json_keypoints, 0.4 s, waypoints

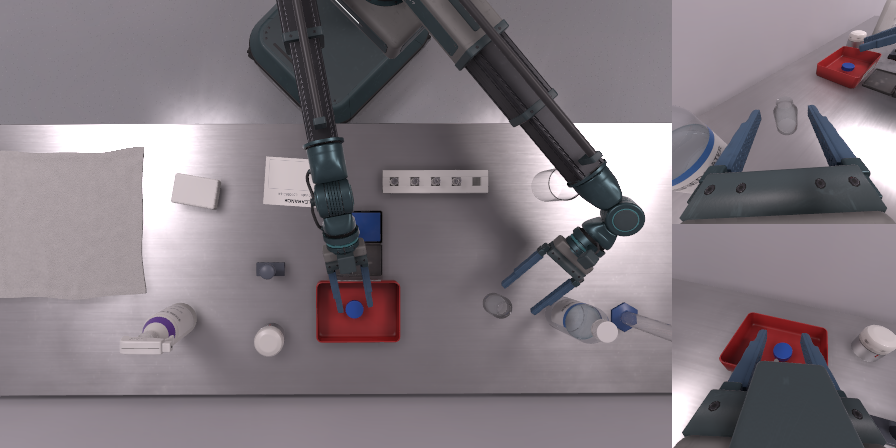R 577 606 86, 50 75 -44, 83 -56 -1, 50. L 326 835 93, 91 4 -40, 5 -100 0, 69. Camera 483 454 1108, 1 1 -100, -70 71 0
{"right": {"points": [517.1, 516.4, 138.7, 548.5, 625.4, 86.3, 606.1, 586.4, 85.9]}, "left": {"points": [216.4, 829.9, 142.0, 328.0, 790.4, 93.4, 324.0, 879.5, 93.5]}}

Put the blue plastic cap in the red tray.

{"right": {"points": [492.8, 481.8, 152.4, 527.2, 595.0, 112.2, 584.8, 556.0, 112.1]}, "left": {"points": [216.3, 829.9, 141.8, 328.0, 790.3, 93.3, 323.9, 879.7, 93.3]}}
